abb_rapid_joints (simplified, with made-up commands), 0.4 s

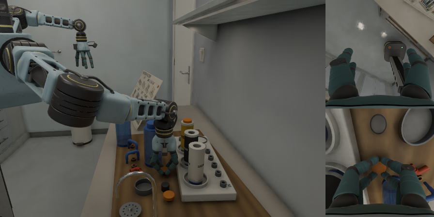R joints -4 78 -16 100 74 -72 -125, 380 -458 32, 0 0 -100, -75 66 0, 3, tips 20 -9 129, 19 10 130, -19 10 129, -19 -13 130. L joints -23 130 27 103 -55 81 -63, 447 319 325, 0 0 -100, 0 -100 0, 112, tips 19 66 131, 19 -66 131, -19 -66 131, -19 66 131. Torso joints 749. Base. Camera -50 -930 470, 63 71 -32, 74 -67 0
T_ROB_R: MoveAbsJ [-4.4,78.1,-15.9,100.4,74.1,-72.5,-125.0], v10, fine, tool0;
T_ROB_R: g_MoveTo 2.6;
T_ROB_R: Set_thumb [20.4,-9.1,128.9];
T_ROB_R: Set_index [18.6,9.7,129.7];
T_ROB_R: Set_middle [-18.6,9.9,129.4];
T_ROB_R: Set_ring [-18.6,-13.0,130.4];
T_ROB_L: MoveAbsJ [-23.0,129.9,26.9,102.8,-54.8,80.8,-62.6], v10, fine, tool0;
T_ROB_L: g_MoveTo 111.7;
T_ROB_L: Set_thumb [18.6,66.1,131.0];
T_ROB_L: Set_index [18.6,-66.1,131.0];
T_ROB_L: Set_middle [-18.6,-66.1,131.0];
T_ROB_L: Set_ring [-18.6,66.1,131.0];
Set_torso [749.2];
Set_base [0.0,0.0,0.0];

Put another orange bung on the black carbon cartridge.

T_ROB_R: MoveAbsJ [-10.1,60.8,2.5,100.1,60.2,-86.9,-131.2], v200, fine, tool0;
T_ROB_R: g_MoveTo 0.0;
T_ROB_R: Set_thumb [18.4,-0.5,124.9];
T_ROB_R: Set_index [18.6,-8.4,120.6];
T_ROB_R: Set_middle [-18.6,-7.1,120.4];
T_ROB_R: Set_ring [-18.6,8.0,120.4];
T_ROB_L: MoveAbsJ [-23.2,130.1,27.0,102.7,-54.7,80.8,-62.6], v10, fine, tool0;
